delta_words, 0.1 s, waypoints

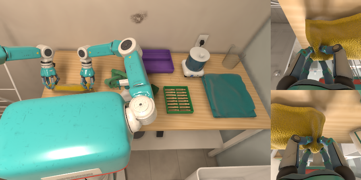R -225 886 608, 1 88 -48, 73 -34 -60, 19, tips 0 -19 120, 10 0 122, 0 14 123, -16 0 122. L -446 887 598, 2 88 -48, 68 34 65, 19, tips 0 21 120, 10 0 125, 0 -11 125, -9 0 124. Base. Camera 992, 6 83 56, 100 -7 0

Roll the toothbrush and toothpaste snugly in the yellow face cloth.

R up 3 near 8 tipnear 5 close 14t500514492i470500478m500469477r527500481 L right 2 up 3 near 7 tipnear 5 close 15t500486494i463500472m500537472r534500472 B499500500
